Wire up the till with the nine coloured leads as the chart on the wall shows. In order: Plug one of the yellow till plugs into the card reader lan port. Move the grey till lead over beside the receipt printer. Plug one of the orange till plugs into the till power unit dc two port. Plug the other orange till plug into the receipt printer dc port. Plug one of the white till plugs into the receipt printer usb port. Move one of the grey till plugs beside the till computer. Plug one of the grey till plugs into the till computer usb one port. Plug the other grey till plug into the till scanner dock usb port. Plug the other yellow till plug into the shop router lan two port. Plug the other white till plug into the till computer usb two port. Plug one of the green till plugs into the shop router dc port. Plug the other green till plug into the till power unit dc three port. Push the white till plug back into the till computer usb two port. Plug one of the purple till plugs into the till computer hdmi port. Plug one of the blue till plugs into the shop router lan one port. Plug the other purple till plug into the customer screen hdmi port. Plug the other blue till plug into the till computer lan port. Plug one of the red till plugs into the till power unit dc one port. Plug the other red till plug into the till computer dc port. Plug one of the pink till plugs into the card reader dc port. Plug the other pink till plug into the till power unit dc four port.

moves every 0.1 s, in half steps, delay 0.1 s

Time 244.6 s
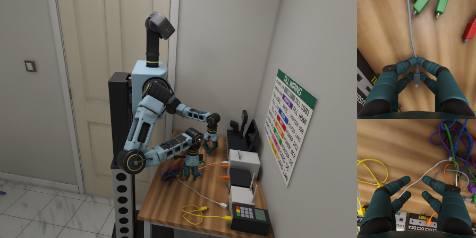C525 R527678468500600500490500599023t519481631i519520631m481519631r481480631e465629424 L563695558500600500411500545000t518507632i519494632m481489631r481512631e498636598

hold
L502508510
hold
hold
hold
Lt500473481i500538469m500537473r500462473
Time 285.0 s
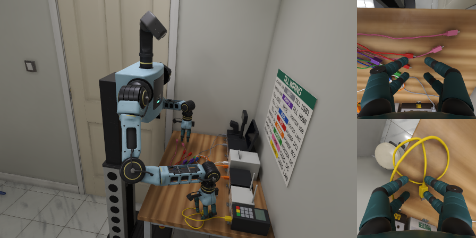C525 R543695427500600500462500592030t519477631i519523631m481523631r481477631e468632413 L523678561500600500515500599031t518523631i519476631m481477631r481523631e461630606

hold
hold
hold
hold
hold
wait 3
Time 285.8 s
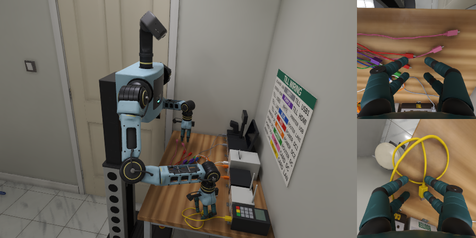C525 R543695427500600500462500592030t519477631i519523631m481523631r481477631e468632413 L523678561500600500515500599031t518523631i519476631m481477631r481523631e461630606

hold
R499500498
R499502498
hold
hold
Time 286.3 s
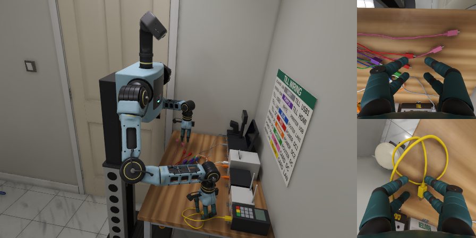C525 R543695427500600500462500592030t519477631i519523631m481523631r481477631e468632413 L523678561500600500515500599031t518523631i519476631m481477631r481523631e461630606

hold
R496500498503508493500t500501500m500499500r500501500
R493500497505514487500t500507498i500490497m500490497r500511497
R493500497508520480500t500511496i500484495m500483494r500517494
R492500498508522477500t500509497i500487496m500487495r500514495
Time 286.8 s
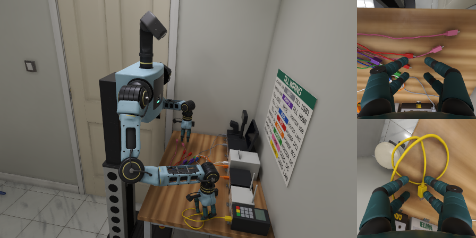C525 R542696427504600502466500594021t519481630i519518630m481518630r481483630e464632413 L523678562500600500515500599031t518523631i519476631m481477631r481523631e461630606

R492502498506522477500t500497502i500505502m500505502r500494502
R492502498506522477500e448504509
R493504497506522477500t500494502
R494502499504520481500
R496502498
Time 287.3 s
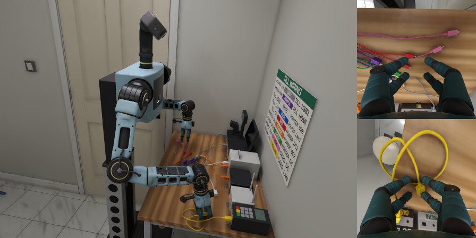C525 R542696426521598504481500598023t519480631i519519631m481519631r481481631e454632414 L523678561500600500515500599031t518523631i519476631m481477631r481523631e461630606

L498500501
R499500498501502497500
hold
hold
R498498501
